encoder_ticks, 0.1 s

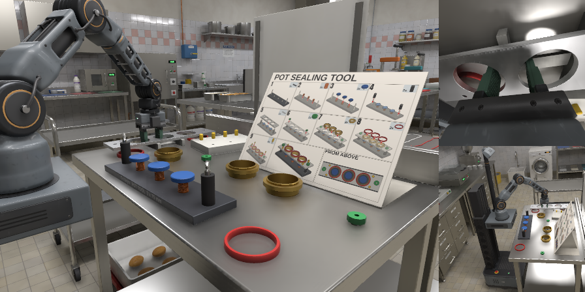R joints -29 41 92 0 48 -61, 497 245 27, -1 0 -100, 100 0 -1, 46. Torso joints 519. Base. Camera 24 -754 273, 60 76 -24, 78 -62 -1
1715,2510,3098,2048,2590,1359,46,519,0,0,2048

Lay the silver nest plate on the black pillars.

1715,2510,3098,2048,2590,1359,6,519,0,0,2048
